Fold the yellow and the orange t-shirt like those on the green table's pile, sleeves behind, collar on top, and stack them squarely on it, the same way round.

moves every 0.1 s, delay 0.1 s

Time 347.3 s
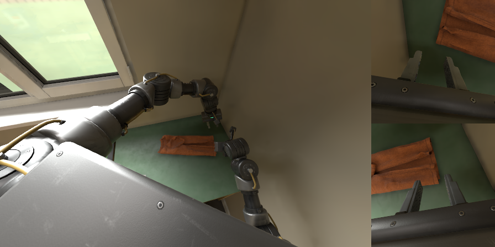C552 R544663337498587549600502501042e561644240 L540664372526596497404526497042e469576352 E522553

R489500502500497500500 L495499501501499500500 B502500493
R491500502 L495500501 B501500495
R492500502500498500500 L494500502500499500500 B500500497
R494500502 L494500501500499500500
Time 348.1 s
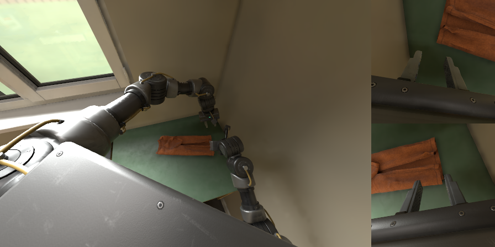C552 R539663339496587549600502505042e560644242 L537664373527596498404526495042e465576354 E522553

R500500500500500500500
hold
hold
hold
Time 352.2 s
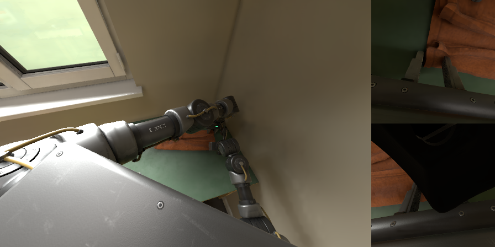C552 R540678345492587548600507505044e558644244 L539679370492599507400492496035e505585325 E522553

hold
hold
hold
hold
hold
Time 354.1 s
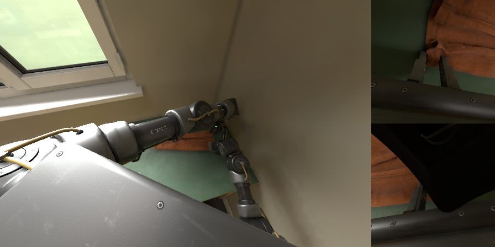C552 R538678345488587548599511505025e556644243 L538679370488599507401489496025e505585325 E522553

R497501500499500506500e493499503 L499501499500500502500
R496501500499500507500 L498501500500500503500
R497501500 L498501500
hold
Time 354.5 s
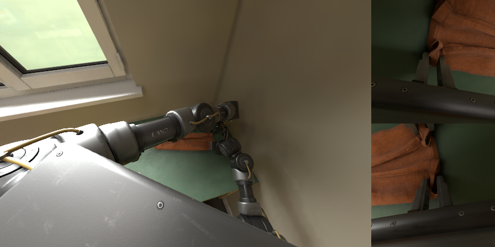C552 R538678345483586547598517504015e556643245 L537679370485599507401486496015e506585324 E522553

hold
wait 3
R498501500500500501492 L498500500500500500493
R497501500500500502492 L496500500500500501493
R497501500500500502492 L497500500500500501493
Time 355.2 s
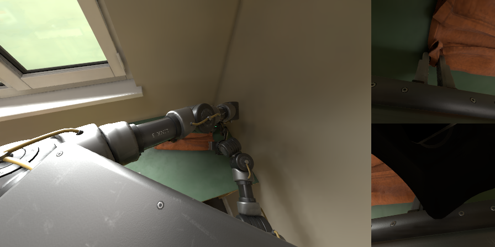C552 R537678345482586547598518504015e554643245 L537679370485599507401485496015e506585324 E522553

hold
hold
L500501500
hold
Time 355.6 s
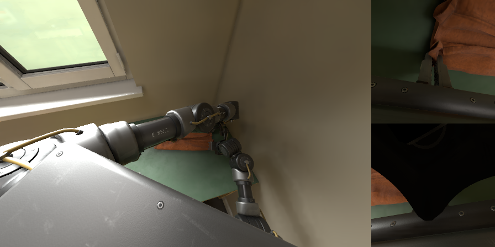C552 R537678345481586548598519504006e553643245 L536679370484599507401485496007e506585324 E522553

hold
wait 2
R499497500499501495500 L496500499498500498500e490493515
R499492500498501489500 L497495500496502495500e479483529
R498488501498502486500 L496490501495502492495e468481542
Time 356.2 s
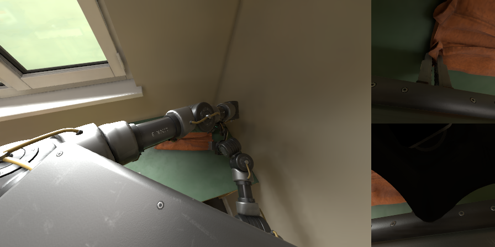C552 R536677345483586547598518504006e554643245 L535679369485599506401485496007e505584326 E522553

R497487501498502487500 L498486502496503491500e461480542
R495487500499502488500 L496484501496502491500
R494485499500502488500 L496482500496502491500
R494484499500501489500 L493483500496502490500
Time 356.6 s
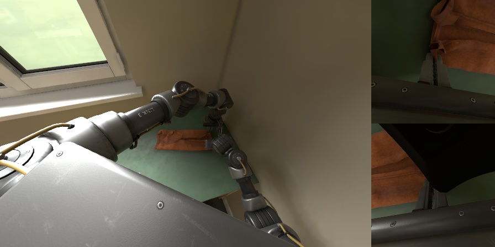C552 R535673345500589546600500501006e566641251 L534674369496600501400496500004e491576341 E522553

R492482500500501490500 L491483500496502490500
R490482500500500492500 L489482500496501491500
R488480500500500495500 L487480500497500491500
R485477500501499498495 L484477499497499491500
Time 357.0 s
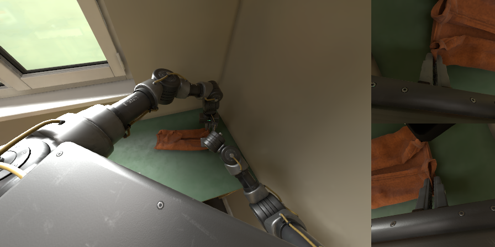C552 R532665344513588546599485500006e570636261 L531666369510599496401510502004e471570353 E522553

R482473500503498501500 L481474499497498490500
R476471499506497502500 L476472499496497491500
R473471499508497503500 L471473500497496492500
R469474500509498505500 L468476500498496493500
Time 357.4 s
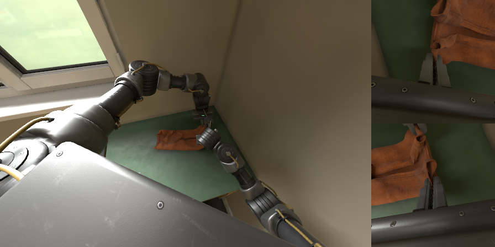C552 R525656345512586550599486501004e568635263 L524658369521598493402521499004e455567358 E522553

R467478500509498506500 L466480500499497493500
R462481499510498506500 L462483499500498494500
R460483499510499506500 L460485499501498495500
R458486499510499507500 L458489499501498496500
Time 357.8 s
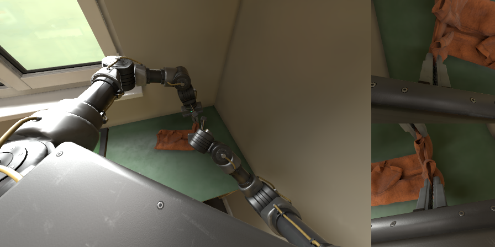C552 R512647344505580560600492502004e568632268 L511649369530595493405529494004e433565360 E522553

R457490499509498508500 L457492499500499497500
R457496499508497509500 L457498499
R458501499508496511500 L458503499500501500500
R460506499507494513500 L460509499500502502500
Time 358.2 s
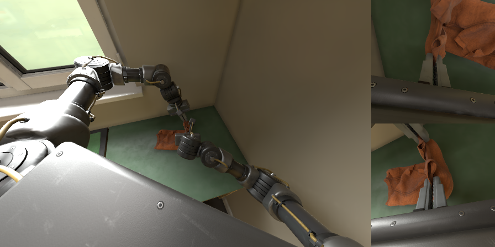C552 R496643344496571570600502504004e568624278 L494646369534594494406533493004e414563357 E522553

R462510500506492515500 L462512500500502504500
R464513500504492516500 L465514500499502505500
R468514500502492516500e501493507 L468515499499502504500
R473515499500492514500e499501500 L473516499499502504500
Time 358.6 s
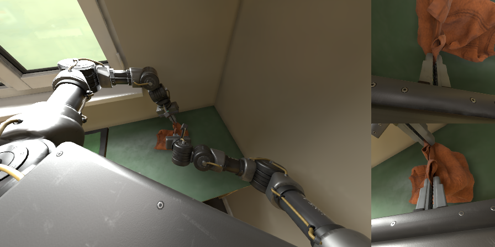C552 R481646344478563575597519513004e569617286 L479650369530595493405529496004e404564354 E522553

R476515499498493512500e498506495 L476516500500501504500
R479516499497493511500e497509491 L481516500500501504500
R483516499497494510500 L484517500501501504500
R486517499498494509500 L486518500501501504500
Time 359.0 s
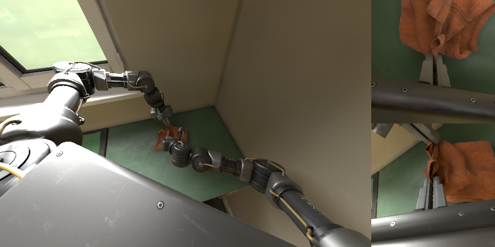C552 R471652344461559571591535521004e568618285 L469656369525597492403524497004e400566352 E522553

R487517499498495508500 L487518500502500504500
R489517500498495508500 L489517500502500504500
R490517500497495508500 L490517500502500504500
R492517500497495507500 L492517500502500504500
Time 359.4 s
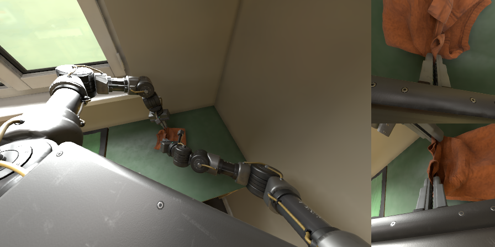C552 R465659343449556566585546526004e566622282 L464663369519598494402519498004e400568351 E522553

R492516499497496506500 L494516500502500504500
R495510499498498504500 L496510500
R498504500499499502500 L499504500
L500500500
